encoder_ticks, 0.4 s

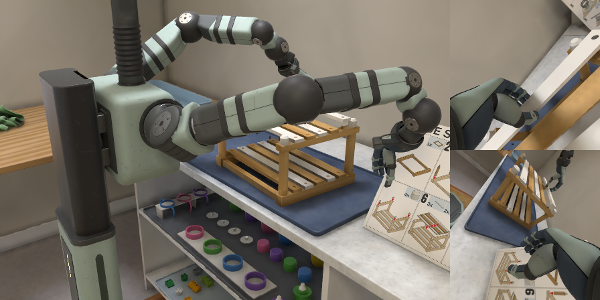R joints 141 59 30 65 65 -61 -144, 469 -454 174, -1 1 -100, 43 90 1, 42, tips 13 12 105, 18 66 105, 3 66 105, -11 67 102. L joints 127 -1 64 69 61 -11 -15, 599 -31 223, -1 -7 -100, -100 3 1, 25, tips 12 -20 104, 17 -58 105, 3 -58 105, -11 -58 102. Torso joints 677. Base. Camera -333 -1079 634, 48 79 -38, 85 -53 -2
3655,2715,2388,2787,2793,1354,408,42,13,12,105,18,66,105,3,66,105,-11,67,102,3495,2036,2774,2837,2743,1928,1872,25,12,-20,104,17,-58,105,3,-58,105,-11,-58,102,677,0,0,2048

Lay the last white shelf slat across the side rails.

3654,2715,2387,2786,2793,1352,407,42,13,12,105,18,67,105,3,66,105,-11,67,102,3492,2031,2772,2836,2743,1930,1874,11,12,-35,101,17,-50,103,4,-53,104,-11,-56,102,677,0,0,2048
